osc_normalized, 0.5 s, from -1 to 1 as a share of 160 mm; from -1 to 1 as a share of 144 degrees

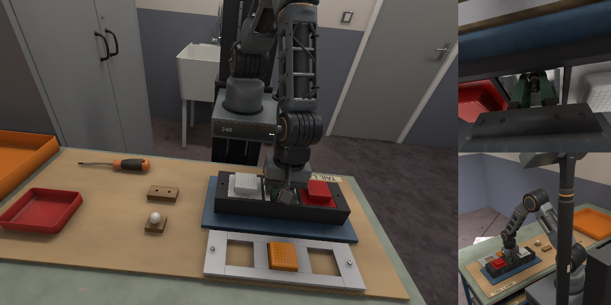R 470 103 56, 0 0 -100, 1 -100 0, 19. Base. Camera 880 -28 461, -81 0 -58, -7 99 8

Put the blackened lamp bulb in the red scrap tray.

[-0.001, 0.001, 0.103, 0.000, 0.000, 0.000, 1.00, 0.000, 0.000, 0.000]
